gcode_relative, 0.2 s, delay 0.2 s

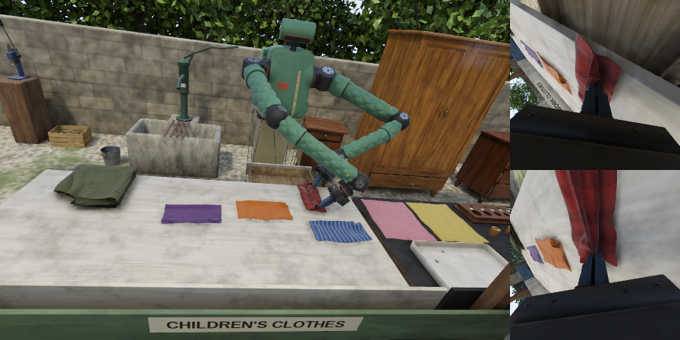R 842 111 833, -10 -64 -76, -3 77 -64, 3. L 659 126 834, 43 -61 -66, 16 77 -61, 2. Base. Camera 1838 -406 1565, -86 14 -48, 9 99 12

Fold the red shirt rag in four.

T1 G91 G1 X0.0 Y0.0 Z0.0 A0.0 B0.0 C0.0 S5.7
T2 G91 G1 X0.0 Y0.0 Z0.0 A0.0 B0.0 C0.0 S0.0
